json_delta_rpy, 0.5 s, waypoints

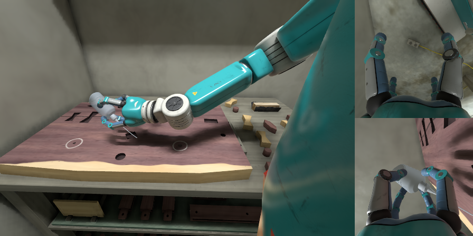R 520 -244 930, 92 36 -14, -38 78 -50, 37, tips 0 -28 123, 29 0 123, 0 23 123, -29 0 122. L 44 375 464, 0 0 -100, 0 -100 0, 126, tips 0 73 123, 73 0 123, 0 -73 123, -73 0 123. Base. Head -52 30. Camera 131 -71 1127, 53 -68 -50, -79 -61 0

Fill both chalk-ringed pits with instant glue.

{"right": {"position": {"x": 98.0, "y": 70.1, "z": -2.6}, "rotation": {"roll": -0.3, "pitch": 0.4, "yaw": 0.0}, "grip": 0.17, "thumb": {"thumb_x": 0.0, "thumb_y": 6.0, "thumb_z": -2.0}, "index": {"index_x": -8.2, "index_y": 1.0, "index_z": -2.1}, "middle": {"middle_x": -1.0, "middle_y": -6.1, "middle_z": -2.2}, "ring": {"ring_x": 7.0, "ring_y": 1.0, "ring_z": -2.0}}, "left": {"position": {"x": -0.1, "y": 0.3, "z": 0.0}}}
